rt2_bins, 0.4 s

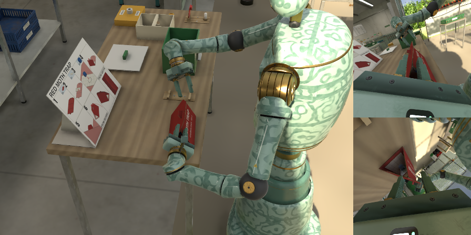R 464 -9 113, -51 64 -58, -83 -21 51, 46. L 397 211 108, 26 -96 0, -83 -23 -52, 24. Base. Camera -34 1277 1201, 29 -69 -67, -93 -37 -2

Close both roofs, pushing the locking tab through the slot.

0 139 115 176 128 127 128 80 118 161 167 129 128 127 105 128 128 128
